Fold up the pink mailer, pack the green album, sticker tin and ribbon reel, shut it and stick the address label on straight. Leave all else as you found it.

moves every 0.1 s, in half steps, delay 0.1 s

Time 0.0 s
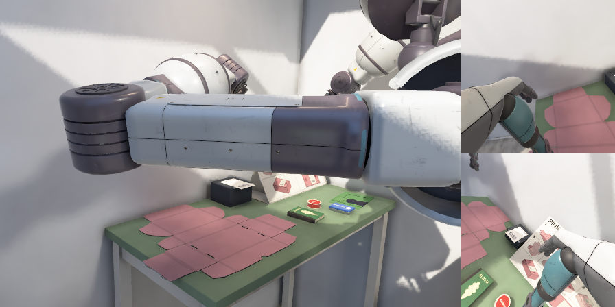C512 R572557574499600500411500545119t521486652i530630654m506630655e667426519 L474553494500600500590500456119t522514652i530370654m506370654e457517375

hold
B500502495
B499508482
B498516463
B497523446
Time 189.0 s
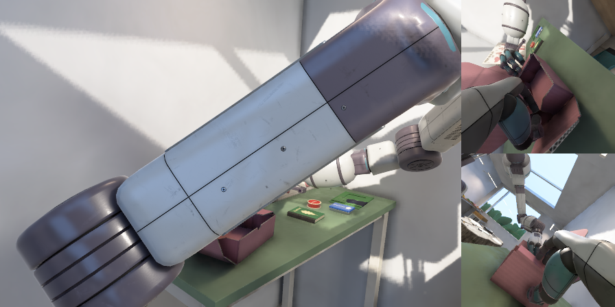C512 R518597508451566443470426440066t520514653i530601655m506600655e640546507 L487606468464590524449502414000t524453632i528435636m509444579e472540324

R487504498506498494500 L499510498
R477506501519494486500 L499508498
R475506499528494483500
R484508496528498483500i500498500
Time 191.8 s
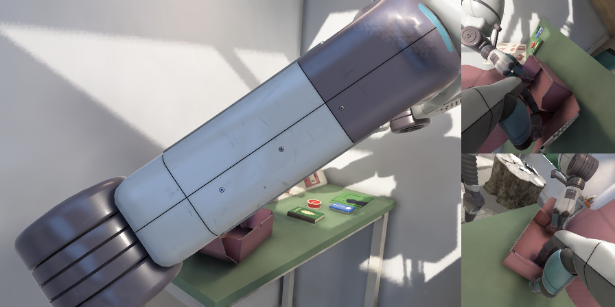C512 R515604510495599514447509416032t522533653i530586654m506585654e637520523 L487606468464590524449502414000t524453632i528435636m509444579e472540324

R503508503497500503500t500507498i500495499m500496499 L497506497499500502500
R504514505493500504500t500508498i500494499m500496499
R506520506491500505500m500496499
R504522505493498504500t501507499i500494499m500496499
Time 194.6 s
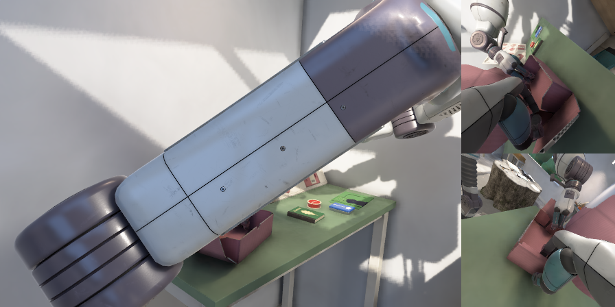C512 R516608511490599507447500415009t521545651i529574653m505575654e639524521 L487606467463590524449502414000t524453632i528435636m509444579e472539323

R506504492498510501500t505526490i500484494m501490496 L492506507498512501500t500501500i500501500
R511504488498518501500t505528489i500482493m501488495 L483502512500520500500i500499500
R514504485500524500500i500481493 L478500517500526500500t500501500
R518504482500528500500t505527489i500479492m501486494 L473496523500528500500i500499500
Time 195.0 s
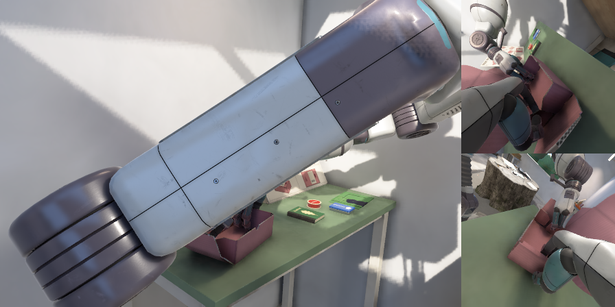C512 R517608510490599507441500419006t522548650i530574653m506575654e642524521 L486606468465590526443501418000t524455633i528434636m509444579e470536325

R519502482500530500500 L476492524500530500500t500501500i500498500
R515504487498524501500t504526488i499479491e530492503 L486474515499522498500t500505500i499494500m500500501
R508504493 L501450502499512498500t500510500i498488499m500501507
L517434493499504496500t500512502i498488499m500502509
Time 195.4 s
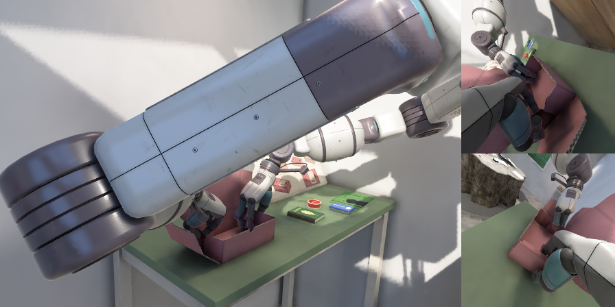C512 R521608507492599509427500432003t522549650i531572654m506574654e649523522 L481604473470590532429501430000t524457633i527431636m509444579e465529330

L533430490498502492500t500511502i499489499m500502509
Rt504526489m500486493 L553436496497502482500t500505500m500500507
L573448505494502473500t500501499
L586466516492502467500t500498499m500499503e499504530
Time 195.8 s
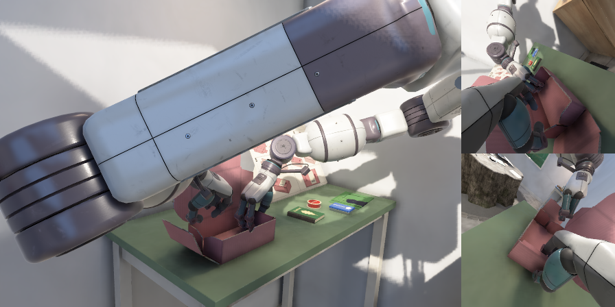C512 R521608507492599508426500432003t522550650i531572654m506574654e650523522 L488590471476592532427505432018t524470634i526417635m509446590e462524329

L588480528493504464500e505514543
L586494541493504462500e511526555
L581508553493504462500
L577518560493504464500
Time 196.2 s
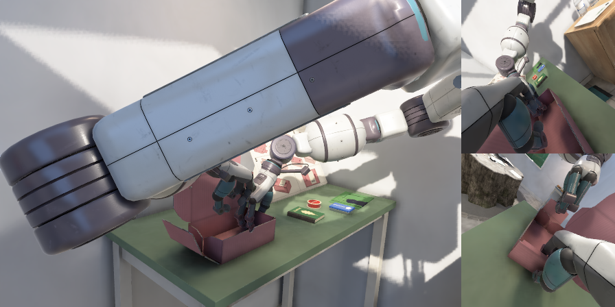C512 R521608507492599508427500432003t522550650i531572654m505574654e650523522 L506585476499596528429518433017t524468633i526416635m509445593e463527337

L574522563494504466500
L555516550496504474500
L527508525
hold
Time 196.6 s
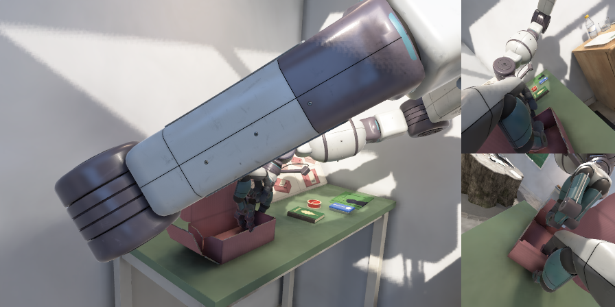C512 R521608507492599508427499432003t522550650i531572654m505574654e650523522 L522588488521595523432531433017t524468633i526416635m509445593e469536351

hold
hold
L500502500
hold
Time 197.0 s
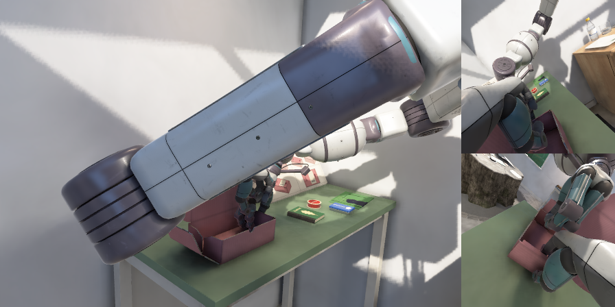C512 R521608507492599508427500432003t522549650i531572654m505574654e650523522 L522588488523595523432532434017t524468633i526416635m509445593e470537351

L502500499
Rt504525489i498479491m502485493 L501500498
hold
hold
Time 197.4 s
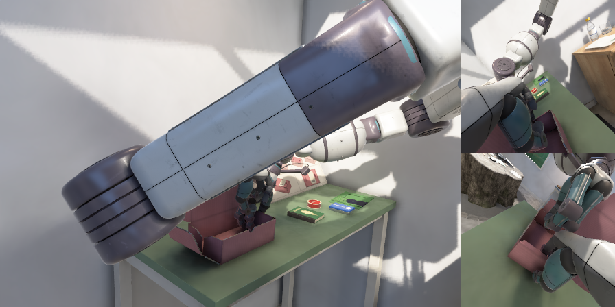C512 R521608507492599508427500432003t522550650i530572654m506574654e650523522 L523588488523595523432532434017t524468633i526416635m509445593e470537351

R500502500
L500500500
Lt501493505i504508503m499503491
Lt501486504i504514493
Lt501488504i504514493m499503491
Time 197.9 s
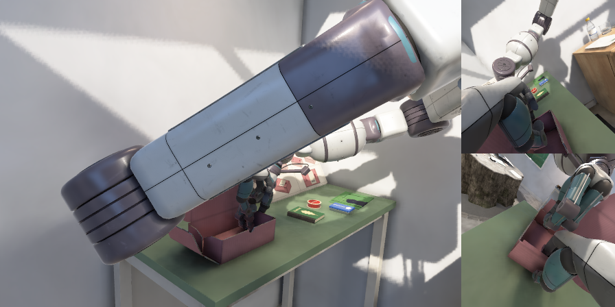C512 R521608507492599508427500432003t522549650i529572654m507573654e650523522 L523588488523595523432532434010t525464636i528420637m508447588e470537351

Lt500493504i502513492m499502495
Lt499499504i501512491
Lt499501504i500511490m500501498
Lt499503505i499510490
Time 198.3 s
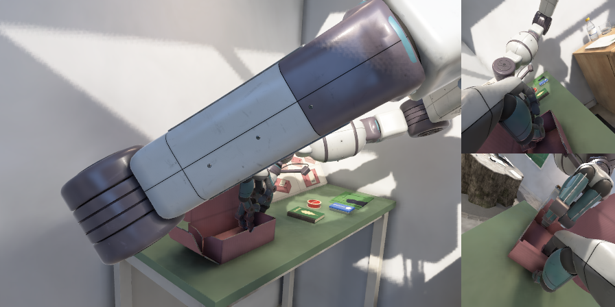C512 R521608507492599508427500432003t522549650i529572654m507573654e650523522 L523588488523595523432532434000t524455641i531439624m507450581e470537351

Li499509489
Lt499503504i499508489
Lt499503503i499507488
Lt499503503i499506489
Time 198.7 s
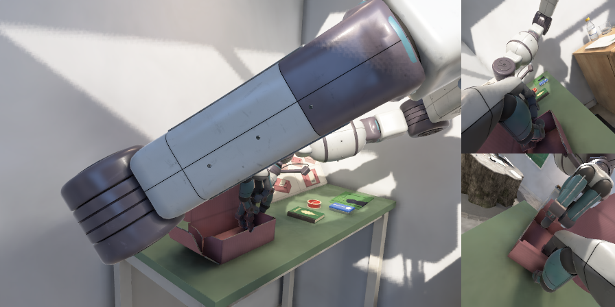C512 R521608507492599508427500432003t522549650i529572654m507573654e650523522 L523588488523595523432532434000t523459647i530450609m508450580e470537351

Li499505488
Rt505524490m500485492 Lt499502502i499504488
Li500502491
L511514509501500502500t500502502i500500493
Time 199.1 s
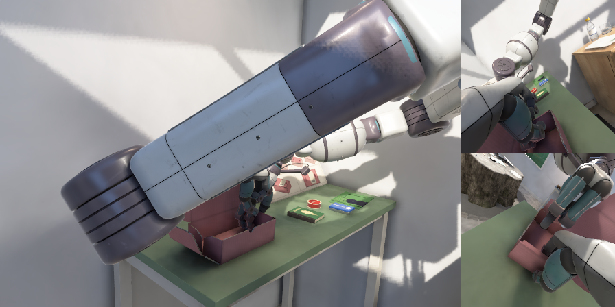C512 R521608507492599508427500432003t522549650i529572654m506573654e650523522 L523588488523595523432532434000t522462650i529457594m508450580e470537351

L527536521504500505500i500498495
L538552528506502506500t500501501i500497496e521524527
L536552529508502506500t500501501i501497496e521524527
L523546522506500505500i501497496
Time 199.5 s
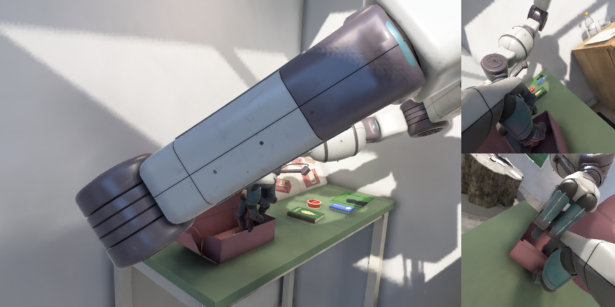C512 R521608507492599508427500432003t522549651i529572654m506573654e650523522 L528595492520595525431532435000t522464651i529454587m508450580e472540354

L514544510i501497496
L505538503i500497496
L501530502t500500499i500496496
L500526500i500497498
